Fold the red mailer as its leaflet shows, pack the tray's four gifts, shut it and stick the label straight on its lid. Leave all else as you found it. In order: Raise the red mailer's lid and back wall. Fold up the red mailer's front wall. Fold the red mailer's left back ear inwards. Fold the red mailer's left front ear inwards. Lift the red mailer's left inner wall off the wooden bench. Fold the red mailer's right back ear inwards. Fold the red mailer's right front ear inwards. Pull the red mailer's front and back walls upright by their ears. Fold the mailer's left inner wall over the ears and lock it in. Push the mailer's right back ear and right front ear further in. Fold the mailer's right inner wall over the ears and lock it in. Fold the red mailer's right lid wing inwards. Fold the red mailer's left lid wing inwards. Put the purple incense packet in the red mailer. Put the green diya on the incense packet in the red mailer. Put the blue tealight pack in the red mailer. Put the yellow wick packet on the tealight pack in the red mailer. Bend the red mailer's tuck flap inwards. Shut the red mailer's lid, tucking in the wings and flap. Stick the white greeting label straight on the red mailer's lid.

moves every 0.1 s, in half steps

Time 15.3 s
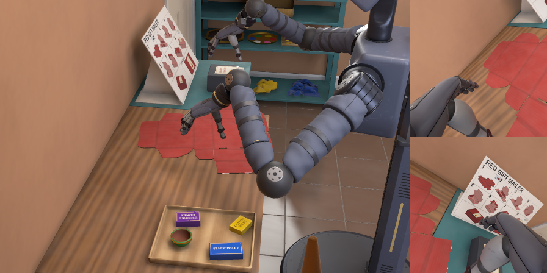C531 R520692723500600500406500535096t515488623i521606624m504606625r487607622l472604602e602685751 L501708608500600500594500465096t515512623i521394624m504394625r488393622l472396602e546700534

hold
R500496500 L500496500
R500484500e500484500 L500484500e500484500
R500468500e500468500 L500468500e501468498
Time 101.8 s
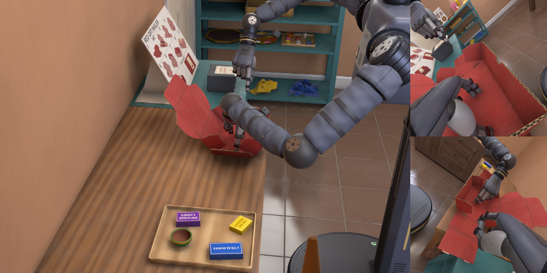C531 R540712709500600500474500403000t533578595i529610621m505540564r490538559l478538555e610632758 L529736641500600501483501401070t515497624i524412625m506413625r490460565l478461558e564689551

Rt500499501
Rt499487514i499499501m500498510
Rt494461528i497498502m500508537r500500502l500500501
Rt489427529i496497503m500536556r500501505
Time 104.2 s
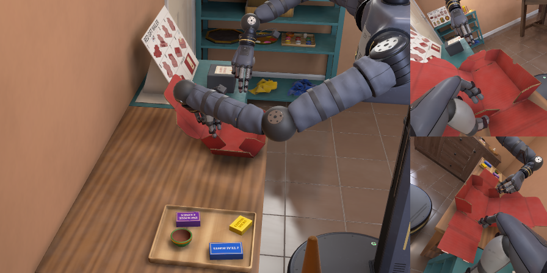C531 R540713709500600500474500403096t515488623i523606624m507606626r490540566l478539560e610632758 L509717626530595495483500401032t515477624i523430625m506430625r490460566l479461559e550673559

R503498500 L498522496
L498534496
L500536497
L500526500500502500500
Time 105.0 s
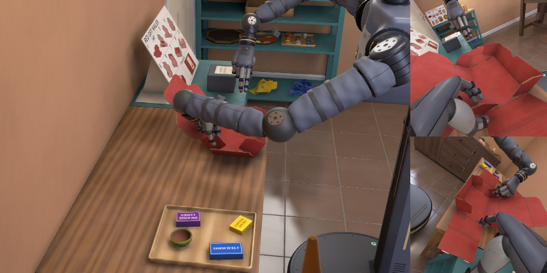C531 R540712708500600500474500403096t515488623i523606624m507606626r490540566l478539560e610631758 L509724626530595494482500402032t515477624i523430625m506430625r490460566l479461559e551675561

hold
hold
R503498500 L501498498
hold
hold
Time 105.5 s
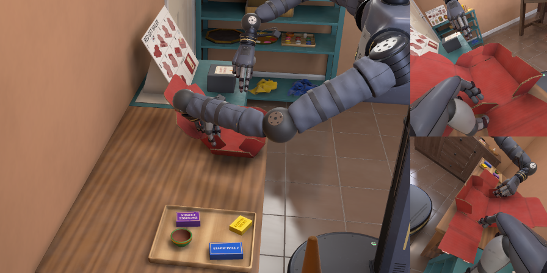C531 R540712708500600501474500403096t515488623i523606624m507606626r490540566l478539560e610631758 L509724626530595494482500402032t515477624i523430625m506430625r490460566l479461559e551675561

R501498498 L501500498
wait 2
L502500501t500495500i500504500m500505500
L500500503
L500500503t500495500i500504500m500505500
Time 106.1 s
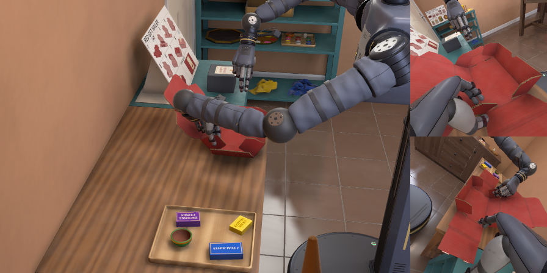C531 R540712708500600500474500403096t515488623i523606624m507606626r490540566l478539560e610631758 L509724626530595494482500402026t515474624i523433625m506434625r490460566l479461559e551675561

L500498503t500496500i500504500m500505500
L502500504t500496500i500504500m500505500
L502500504t500496500i500504500m500505500
Lt500496500i500504500m500505500
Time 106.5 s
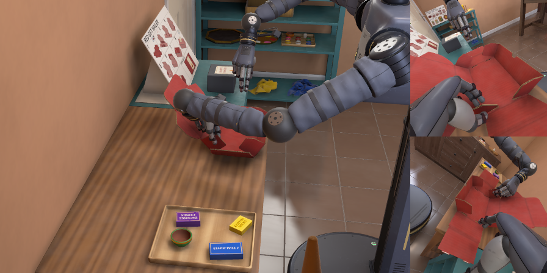C531 R540712708500600500474500403096t515488623i523606624m507606626r490540566l478539560e610631758 L509724626530595494482500402015t515469624i523438625m506439626r490460566l479461559e551675561

L500500503t500496500i500504500m500505500
L500500503t500496500i500504500m500506500
L502500501t500496500i500505500m500506500
L508500499503500513500t499496500i500505500m500505500
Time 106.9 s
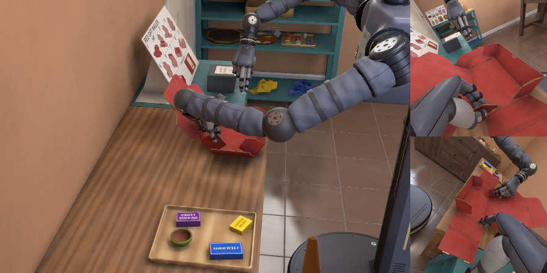C531 R540712708500600500474500403096t515488623i523606624m507606626r490540566l478539560e610631758 L509724627530595494482500402005t516464624i523443625m506446626r490460566l479461559e551675562

L517500498506500525500t499496500i500505500
R501500498 L521502496505500529500t500501500i500505500m500501499
L522504495505500529500t502484494i499506497m499509495r500500499l500500499
L521504496505500529500t504468484i497513493m498517490r500500497l500500497
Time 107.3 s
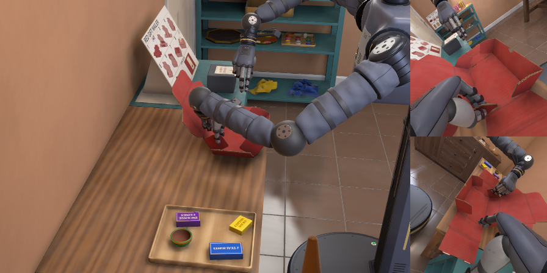C531 R540712708500600500474500403096t515488623i523606624m507606626r490540566l478539560e610631758 L513725626509600498482500402000t515463624i523449625m507448625r490460566l479461559e557680550

L520504498506500528500t506458474i495518489m497522486l501500497
L518506497506500528500t506460476r500500497
L518508497506500531500r500500497l501499498
L518510497506500531500l501499498
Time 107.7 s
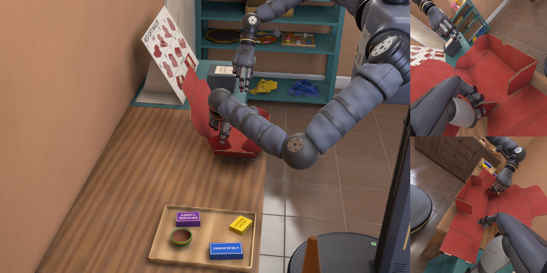C531 R540712708500600500474500403096t515488623i523606624m507606626r490540566l478539560e610631758 L516726626487599502482500402000t516460623i524449624m507449625r490460562l479461556e563684540

L518512497505500529500r500500497l500500498
L517514495505500529500l500500498
L514514496504500527500r500499497l500500498e528508469
L508512496502500517500
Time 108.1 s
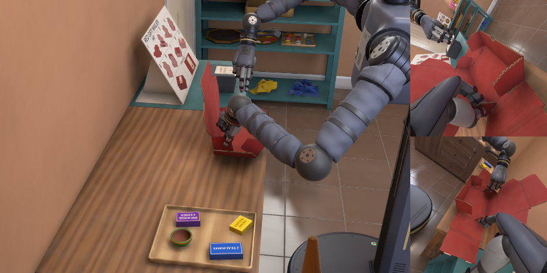C531 R540712708500600500474500403096t515488623i523606624m507606626r490540566l478539560e610631758 L519727626465594506482500402000t516460623i524449624m507449625r490460559l479460553e570687533

L501510498r500499498l500499498
L498508499
hold
Lr499499499l500499499
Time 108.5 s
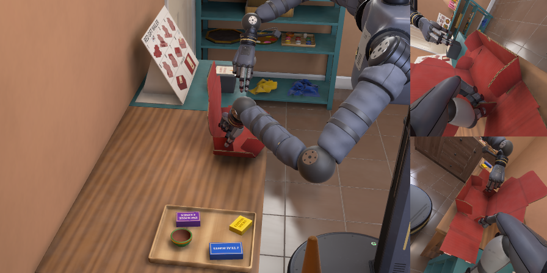C531 R540712708500600500474500403096t515488623i523606624m507606626r490540566l478539560e610631758 L519728626462592507482500402000t516460623i524449624m507449625r490458557l478459551e571687532

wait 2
Lr500498499
Rt500502501i500499501
R501502480500498497500t500515501i500491501m500491499
R503506446498494493500t500517501i500487501m500489499
R503508423498492490500i500487501m500489500
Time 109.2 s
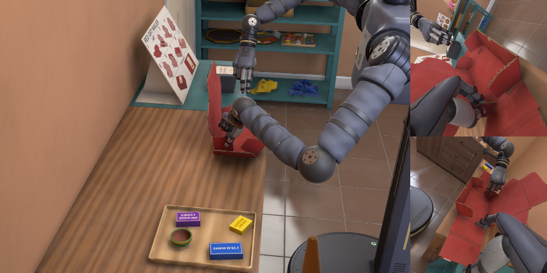C531 R541713703502600500476500403082t516500624i523597625m507598625r490540566l478539560e607632757 L519728626462592507482500402000t516460623i524449624m507449625r490457556l478458551e571687532

R504508418499494492500t499512500i500488500m500487500e448498476
R504508418499494492500t499514500i500489500m500487500e447494473
R504510421498492490500t500513500i500490500m500488500e445500469
R505514427496492492500t500511500i500489500m500488500e451508471
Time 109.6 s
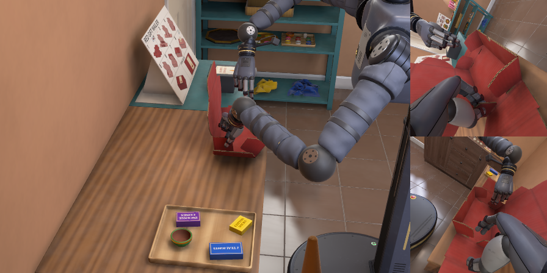C531 R542715685510600499482501402052t515516624i523582626m507583625r490540566l478539560e595631751 L519728626462592507482500402000t516460623i524449624m507449625r490457556l478458551e572686532

R503520433498494493500t500507500i500488500m500488500e454512471
R502516453499496494500t500501500i500495500m500495500e466508475
Rt500502500i500495500m500495500e486502492
R500500497t500502500m500498500
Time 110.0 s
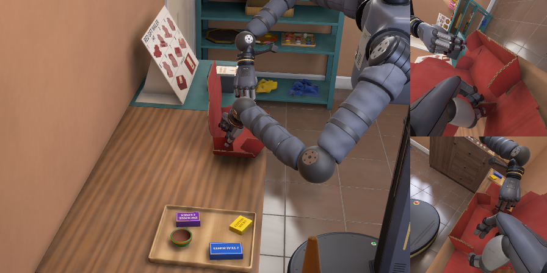C531 R543717675514599499485501401037t515521624i523573626m507573625r490540566l478539560e588633746 L519728626462592507482500402000t516460623i524449624m507449625r490457556l478458551e571687532

Rt501513497i500492498m499493498r500500498l501501498
R499500502t500503499i500497499m500498499r499500500l501500500
Rt500498500i500501500m500500501r500500501
Rl500500501
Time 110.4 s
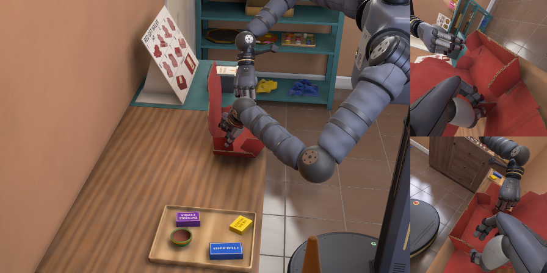C531 R543717675514599499485501401027t515527623i523568625m506569624r490540566l479539559e588633746 L519728626462592507482500402000t516460623i524449624m507449625r490457556l478458551e571687532

hold
Rt500499501
hold
R500514500
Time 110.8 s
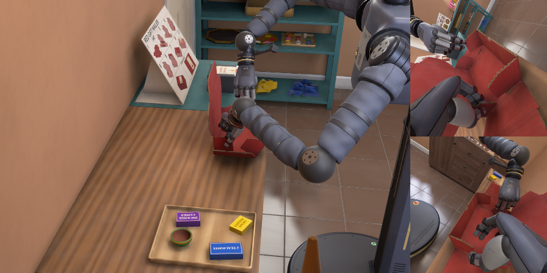C531 R543718675514599499485501401031t515523624i523570625m506570626r490540566l479539560e588633746 L519728626462592507482500402000t516460623i524449624m507449625r490457556l478458551e571687532

R500534500
R498546499
R498548499e490526490
R500536500e492516494 Le499500502
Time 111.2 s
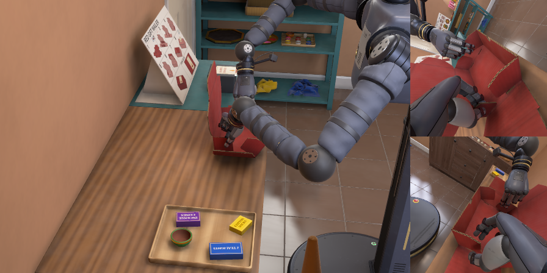C531 R543727675514599498485501401031t515524625i523570625m506570626r490540566l479539560e587638745 L519728626462592507482500402000t516460623i524449624m507449625r490457556l478458551e572686532

R500516500e497506497
Re502504501
hold
hold
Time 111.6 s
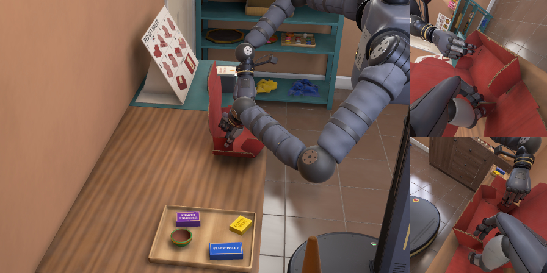C531 R543728675514599498485501401031t515524625i523570625m506570626r490540566l479539560e587639745 L519728626462592507482500402000t516460623i524449624m507449625r490457556l478458551e571687532

R499500502500504500500t500506500i500496500m500494500
R500500503500508500500
R500500503500508500500t500506500i500496500m500494500
R500500503500508500500t500505500i500496500m500494500
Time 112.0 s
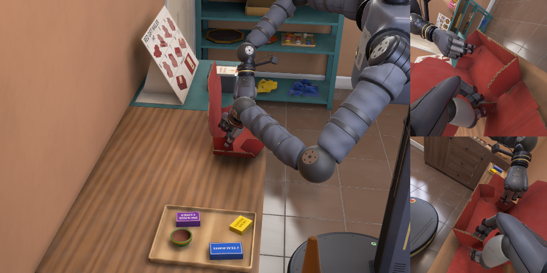C531 R543728675514599498480501402020t515530625i523566625m506564626r490540566l479539560e588639745 L519728626462592507482500402000t516460623i524449624m507449625r490457556l478458551e571687532

R500500503501508498500t500504500i500496500m500494500
R500500503501506498500t500505500i500495500m500494500
R500502503500506500500t500505500i500495500m500494499e500492500
R500502503502508501500t500505500i500495500m500494499
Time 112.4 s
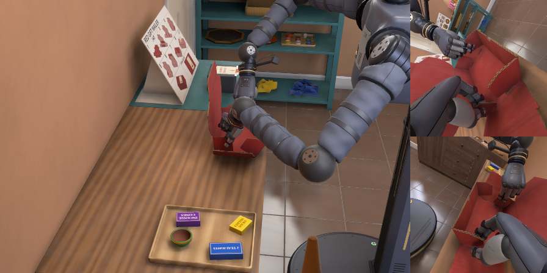C531 R543728676514599498474501403007t515536625i523560625m506556625r490540566l479539560e588638746 L519728626462592507482500402000t516460623i524449624m507449625r490457556l478458551e571686532

R500500503502508501500t500505500i500495500m500494500
R500500503501508498500t500505500i500495500 L498506499
R496504502t500500499i500495500m500501500
R492508501t500500499i500495500m500501499
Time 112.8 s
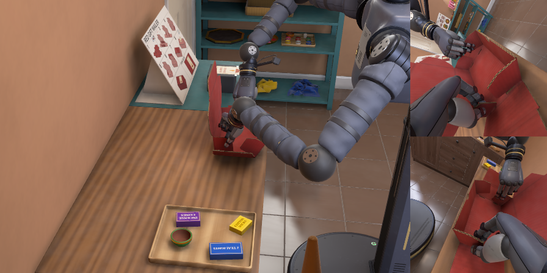C531 R543729677514599498470502405002t515537625i524554626m506554626r490540566l479539560e588636746 L519728626462592507482500402000t516460623i524449624m507449625r490457556l478458551e572686532

R492510501t501512496i499497498m499494497r500500499
R490510502t503529489i497490495m499485493r500500497l500500498
R492510501t505542477i496483490m498479488
R492510501t506543473i496480489m497477485r500500497l501500497
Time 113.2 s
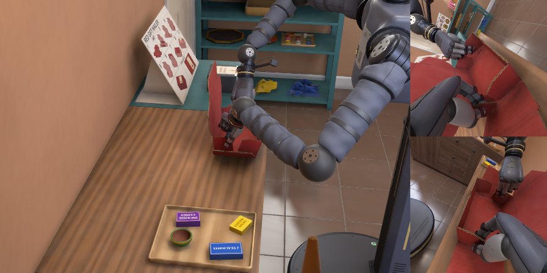C531 R541731677514599498470502405000t515541624i522552624m508553626r490540564l479539558e587638745 L519728626462592507482500402000t516460623i524449624m507449625r490457556l478458551e572686532

R492512501t506542474r500500497
R493512499l501501497 Lm497522486
R494510501m497476484r500500497
Rl500500498
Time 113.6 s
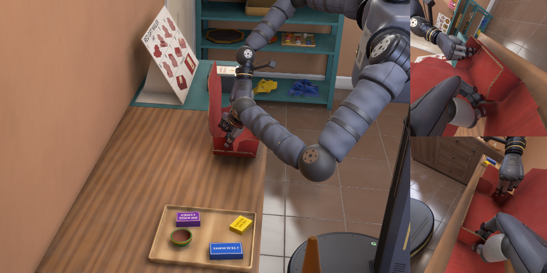C531 R540732677515599497470502405000t515541624i522552624m507553626r491540560l479540555e587640744 L519728626462592507482500402000t515460623i524449624m506449625r490457556l478458551e572686532

Ri496481490r500500497l500500498
hold
Lt504469484i496514494m498517490
R499506502i495482491r499501498l500501498 Lt501489496i498505498m499506497
R497510500502502501500 L496502499t500501500i499499500m500499500
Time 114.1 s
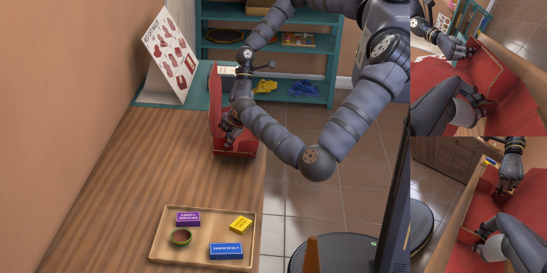C531 R540732677515599497470502405000t515541624i524552624m507553626r490541557l479541552e586640744 L519728626462592507482500402000t516461624i525448625m506449625r490457556l478458551e572686532

R497512500 L496500499t500502500i499498500m500498500
R497512500m497475483r500502499l500501499 L497496500t500502500i500497500m500497500
R499512502 L497488500t500503500i500496500m500496500
R500512503 L500474500t500512500i500487500m500486500r500502504l500501504
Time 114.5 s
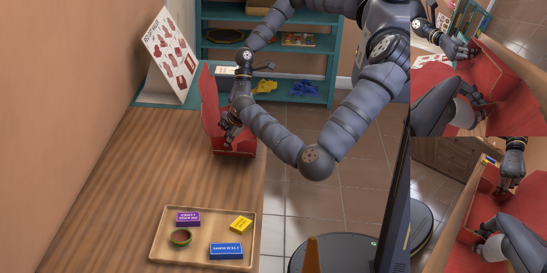C531 R539733677515599498469502405000t515541624i524552624m506553626r490543556l478542551e586641744 L519726625463593506482500402006t515465624i524444624m506444625r490457556l478458551e571685532

R500512503500500503500 L500454500t500519500i500479501m500479500l500501503
L499438502m500482500r500502507l501502505
L497432500r500501504l500500503
L498436499t500503500r500500504l500499503
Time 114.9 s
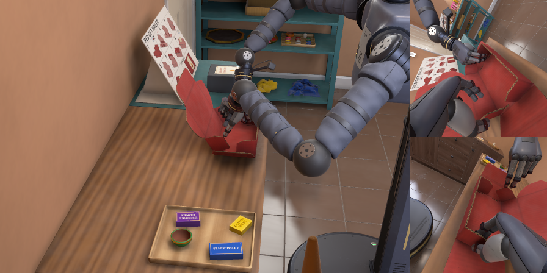C531 R539734677514599497469502405000t515541624i524552624m506553626r490543556l478542551e586641744 L519713625463593506482500402043t515482624i524425625m506424625r490459563l478460556e568682531

R502508501 L500460500r500500502l500500502
Ri495483492m497474482 Lr500500502
Lr500500502
Ll501500501
L499500502r500501501
Ll500500501
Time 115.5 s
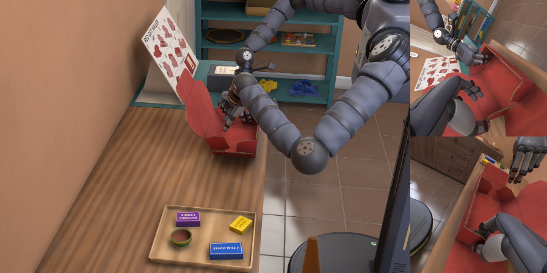C531 R539734677514599497469502405000t515541624i525551624m507553626r490543556l478542551e586641744 L519709625463593506482500402044t515483624i524424625m506424625r490460566l479460559e566680531

L499500502l500501501
L497500503
hold
hold
hold
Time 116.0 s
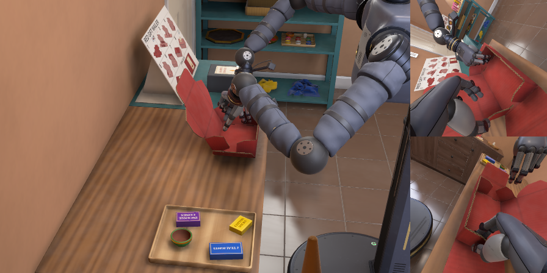C531 R539734677514599497469502405000t515541624i525551624m507553626r490543556l478542551e586641744 L519709626463593506482500402044t515483624i524424625m506424625r490460566l478461559e566680532

R504500501502496501500t506536480i495488494m497477484 L493504499497498485500t500495501i499505500m500505500
R507494501502494501500t505532484i495490495m497479486 L483508499495498471500
R507492501t504529487i496491496m497481487 L479508501495498465500m500505500
R508490499t504526488i497492496m498482488 L480508499495498465500t500497500i500502500
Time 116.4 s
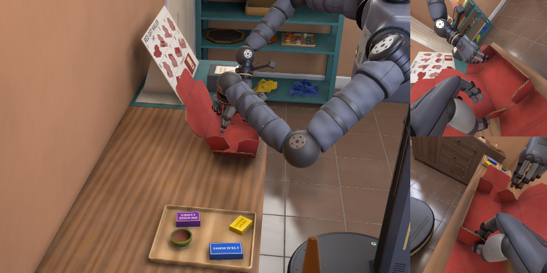C531 R540732677514599498472502404000t515540625i523552625m507552626r490543556l478542551e587640744 L516711626483599503484500401034t515478625i523429625m506429625r490460566l478461559e562678536

R510488498t504525490i498492497 L481508498495498465500t500491498i500505499m500505499r500499498l500500499
R510488498500500500500t503524490i499493497m498484490 L481510498495498465500t500499500i501500500m500501500r500499500l501500500
R508488499t503523491i499492497 L482510501495498465500i500499500m500499500r500500501
R507492501t502522491m499486492 L482508501495498468500l500500501
